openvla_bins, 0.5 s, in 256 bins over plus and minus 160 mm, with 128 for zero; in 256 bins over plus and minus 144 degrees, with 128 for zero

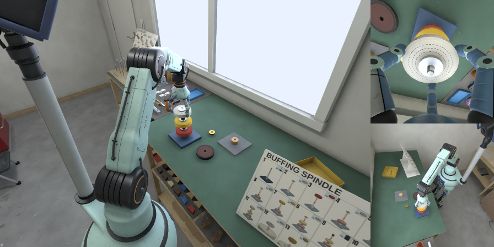R -18 -76 1122, 6 79 61, -48 -51 71, 92, tips 0 -58 147, 46 25 146, -46 25 147. Base. Camera 824, -6 -79 -61

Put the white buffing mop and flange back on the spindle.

128 130 129 128 128 128 139 128 125 128 132 131 129 124 130 129 128 128 128
